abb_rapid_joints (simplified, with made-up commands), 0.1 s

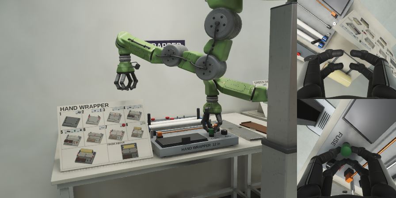R joints -44 -10 39 77 130 134 135, 358 71 85, -1 0 -100, 78 63 -1, 19, tips 18 -18 146, 18 17 146, -18 4 146, -18 -6 146. L joints 35 18 79 16 120 148 29, 497 492 311, 0 0 -100, -57 82 0, 14, tips 18 15 131, 18 -15 131, -18 -15 130, -18 15 131. Torso joints 837. Base. Camera -747 775 462, 94 -30 -15, -31 -95 -4
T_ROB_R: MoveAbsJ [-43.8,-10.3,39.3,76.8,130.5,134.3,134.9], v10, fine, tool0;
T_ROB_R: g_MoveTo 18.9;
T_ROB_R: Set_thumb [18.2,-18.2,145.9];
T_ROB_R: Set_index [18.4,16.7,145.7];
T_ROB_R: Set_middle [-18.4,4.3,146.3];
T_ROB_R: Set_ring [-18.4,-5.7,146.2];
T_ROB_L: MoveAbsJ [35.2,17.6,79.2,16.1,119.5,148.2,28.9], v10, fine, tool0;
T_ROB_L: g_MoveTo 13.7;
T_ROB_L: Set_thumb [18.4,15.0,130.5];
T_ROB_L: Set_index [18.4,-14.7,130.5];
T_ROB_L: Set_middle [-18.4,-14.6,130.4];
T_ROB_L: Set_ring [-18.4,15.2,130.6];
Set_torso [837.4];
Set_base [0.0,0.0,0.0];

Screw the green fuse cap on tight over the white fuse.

T_ROB_R: MoveAbsJ [-44.0,-10.1,36.4,80.1,129.7,135.5,153.2], v150, fine, tool0;
T_ROB_R: g_MoveTo 4.0;
T_ROB_R: Set_thumb [18.3,-1.3,139.0];
T_ROB_R: Set_index [18.4,-7.6,134.6];
T_ROB_R: Set_middle [-18.4,-21.6,130.0];
T_ROB_R: Set_ring [-18.4,20.0,130.9];
T_ROB_L: MoveAbsJ [35.2,17.7,79.0,16.0,119.6,148.2,28.9], v10, fine, tool0;
T_ROB_L: Set_thumb [18.4,15.3,130.5];
T_ROB_L: Set_index [18.4,-14.5,130.4];
T_ROB_L: Set_middle [-18.4,-14.7,130.3];
T_ROB_L: Set_ring [-18.4,15.3,130.5];
Set_base [0.1,0.1,0.0];
